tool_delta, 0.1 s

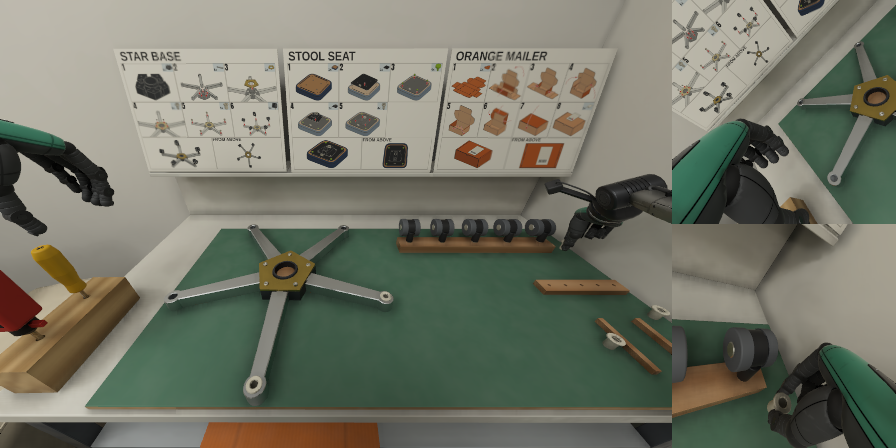R 613 365 472, 4 100 4, 71 -5 71, 4, tips 15 33 124, 16 59 126, 7 44 68, -10 40 60, -21 40 54. L -364 150 269, 0 100 -1, -20 -1 -98, 62, tips 15 -8 124, 21 -85 126, 4 -85 125, -12 -86 122, -27 -88 109. Base. Head 0 20. Camera 433, 0 54 84, 100 0 0

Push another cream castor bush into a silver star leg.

R500500500500500500496t501512497i502489496m500500497r500500498l500500499 L500500500500500500499t499501500i500500500m500500500r500500500l500501500 B500500500
